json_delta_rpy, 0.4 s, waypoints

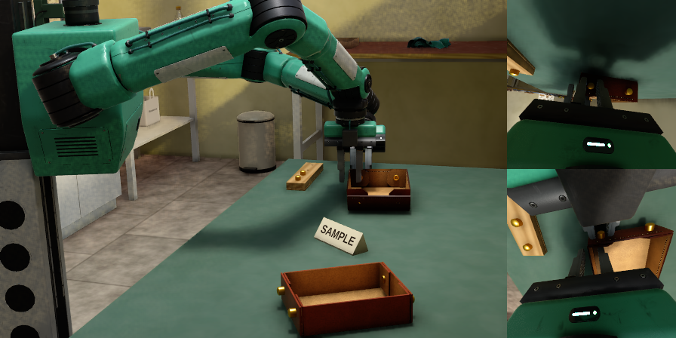R 617 -10 36, -1 0 -100, 99 -15 -1, 25. L 646 28 29, -11 -72 -68, 99 -15 0, 19. Base. Camera 419 -1655 503, -1 97 -26, 100 0 -4

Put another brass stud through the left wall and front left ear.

{"right": {"position": {"x": -0.1, "y": 0.1, "z": -0.3}, "rotation": {"roll": -0.1, "pitch": 0.1, "yaw": -0.1}, "grip": 0.33}, "left": {"position": {"x": 0.0, "y": -0.3, "z": 0.0}, "rotation": {"roll": -0.1, "pitch": 0.1, "yaw": 0.0}}, "base": {"forward": 0.0, "left": 0.1, "turn_left": 0.0}}
